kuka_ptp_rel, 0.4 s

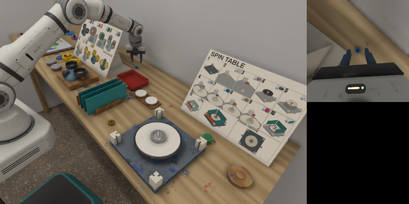R joints 3 54 64 13 48 -43, 804 -2 905, 24 16 -96, 53 -85 -1, 42. Torso joints 490. Base. Camera -61 -725 1443, 66 44 -61, 58 -81 4

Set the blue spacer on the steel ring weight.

PTP_REL {A1 -0.25, A2 1.85, A3 1.64, A4 0.06, A5 -3.64, A6 -0.52}
GRIP(32.5)
